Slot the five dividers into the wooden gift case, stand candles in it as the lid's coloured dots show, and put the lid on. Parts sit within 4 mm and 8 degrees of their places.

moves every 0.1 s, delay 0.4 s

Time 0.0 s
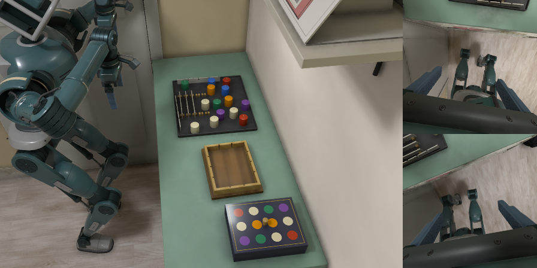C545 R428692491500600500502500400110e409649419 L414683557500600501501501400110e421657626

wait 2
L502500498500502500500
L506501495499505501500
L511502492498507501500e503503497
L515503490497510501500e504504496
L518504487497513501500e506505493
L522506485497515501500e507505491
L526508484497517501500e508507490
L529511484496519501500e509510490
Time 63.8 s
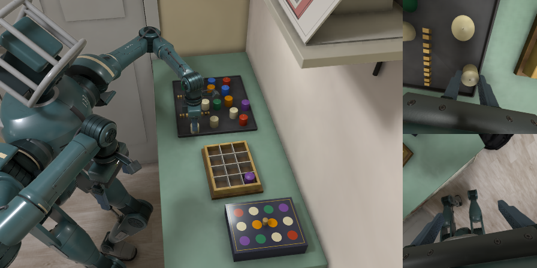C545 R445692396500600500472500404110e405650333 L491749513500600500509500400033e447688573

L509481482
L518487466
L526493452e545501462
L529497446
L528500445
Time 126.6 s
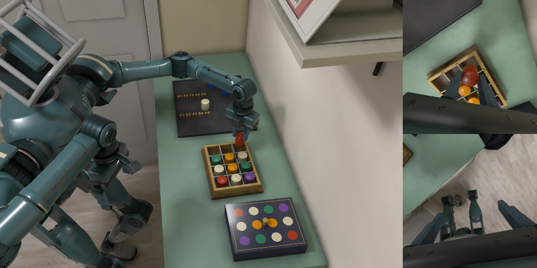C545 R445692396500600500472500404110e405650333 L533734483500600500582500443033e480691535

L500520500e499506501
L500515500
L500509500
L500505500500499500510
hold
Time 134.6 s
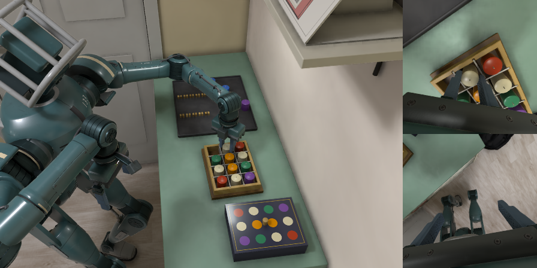C545 R445692396500600500472500404110e405650333 L522746481500600500582500443033e476698541

L500489500e501492501
L500481501
L503483509
L507489520500500500503
L514494539
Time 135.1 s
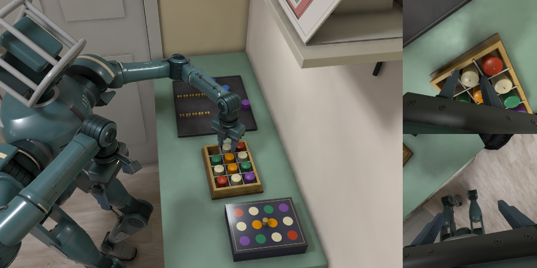C545 R445692396500600500472500404110e405650333 L522744481500600500582500443043e476696541

L520496556
L522498563
L522500563
L522501563501500500500e490492515
L522501562
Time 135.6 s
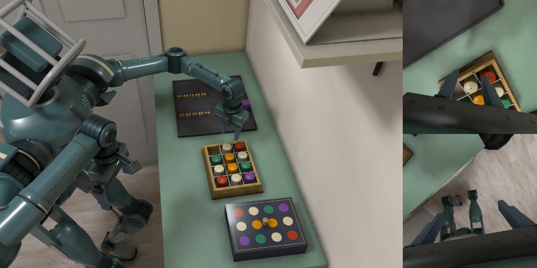C545 R445692396500600500472500404110e405650333 L527738498500600500582500443046e472693548

L523502563
L521505559
L515507544
L509508526
L505506512
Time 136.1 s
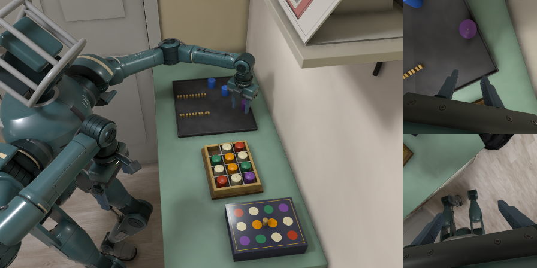C545 R445692396500600500472500404110e405650333 L539739533499600500582500443046e468691555

hold
hold
hold
L501506500
L502511500
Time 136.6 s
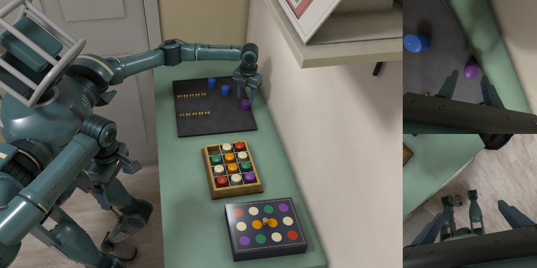C545 R445692396500600500472500404110e405650333 L544742547500600500582500443046e469691554

L501513499
L500512499
L500509500
L500507500500500500483
hold
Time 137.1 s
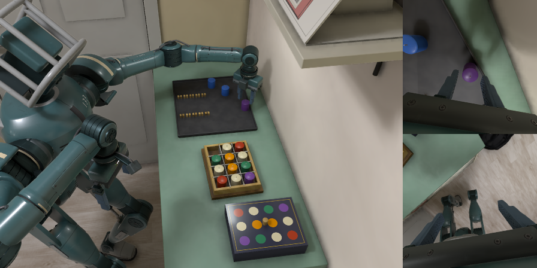C545 R445692396500600500472500404110e405650333 L544745547500600500582500443046e469692553

hold
hold
L500498500
L500491500
L500482500500500500494
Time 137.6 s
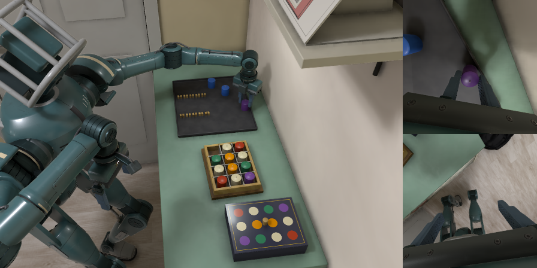C545 R445692396500600500472500404110e405650333 L544749547500600500582500443033e469694553

L500474500
L500471499
L497473492
L491480483e495491507
L483488467
